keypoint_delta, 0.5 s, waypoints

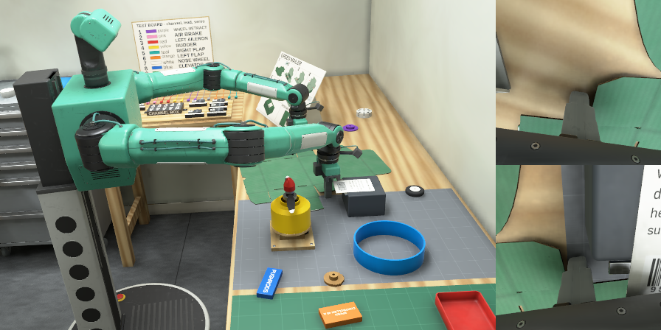R 199 797 1370, -1 100 -1, 13 -1 -99, 0. L 144 797 1770, 0 100 1, 14 0 -99, 0. Base. Camera 809, -3 44 90, 100 7 0

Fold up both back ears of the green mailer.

R499485514500499501501499501 L501500495499500500499500500 B500500500
